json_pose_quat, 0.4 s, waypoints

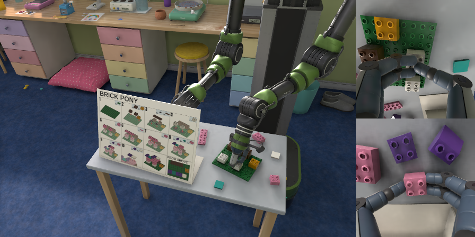R 450 -411 5, 0 0 -100, 3 100 0, 27, tips 0 -22 128, 12 22 130, -12 22 130. L 541 -119 41, -1 0 -100, 94 -33 -1, 0, tips 0 6 129, 12 -6 130, -12 -6 130. Base. Camera 1244 -96 848, -72 -26 -65, -30 95 -5
{"right": {"position": [0.450, -0.411, 0.005], "rotation": [0.001, -0.014, -1.000, 0.001], "gripper": 0.027, "thumb": [0.000, -0.022, 0.128], "index": [0.012, 0.022, 0.130], "middle": [-0.012, 0.022, 0.130]}, "left": {"position": [0.541, -0.119, 0.041], "rotation": [0.003, -0.816, -0.578, 0.004], "gripper": 0.000, "thumb": [0.000, 0.006, 0.129], "index": [0.012, -0.006, 0.130], "middle": [-0.012, -0.006, 0.130]}, "base": [0.000, 0.000, 0.000]}

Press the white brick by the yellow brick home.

{"right": {"gripper": 0.013, "thumb": [0.000, -0.017, 0.126], "index": [0.012, 0.017, 0.128], "middle": [-0.012, 0.017, 0.129]}, "left": {"position": [0.539, -0.117, 0.024], "thumb": [0.000, 0.001, 0.126], "index": [0.012, -0.002, 0.128], "middle": [-0.012, -0.002, 0.128]}}
